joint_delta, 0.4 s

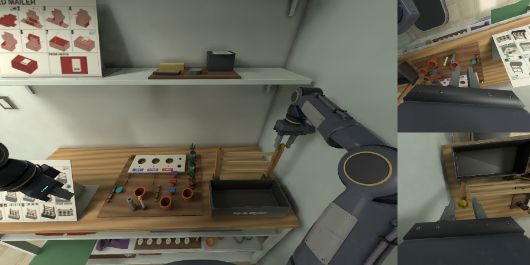R joints 9 24 2 58 -21 95 -10, 504 -380 326, 0 0 -100, 0 100 0, 41. L joints -41 -30 -41 101 -35 88 -26, 288 418 318, 22 -7 -97, 36 93 2, 17. Torso joints 550. Base. Camera 59 0 720, 81 -1 -59, -1 -100 0

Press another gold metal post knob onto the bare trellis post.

R497448510512505524458500 L510760394474549315689500
